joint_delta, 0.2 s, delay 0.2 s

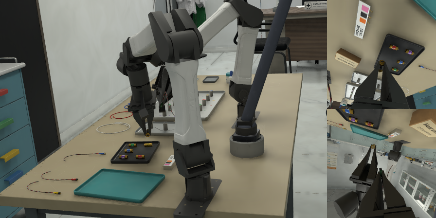R joints 29 -10 136 8 20 -66, 265 -17 939, -24 94 -24, -86 -32 -40, 5. L joints 42 4 108 57 80 -31, 275 92 886, 2 -26 -96, 96 27 -5, 11. Camera -271 1294 1333, 36 -89 -28, -93 -35 -9

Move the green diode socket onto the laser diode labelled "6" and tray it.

R558484553361531492495 L498460521514465346490
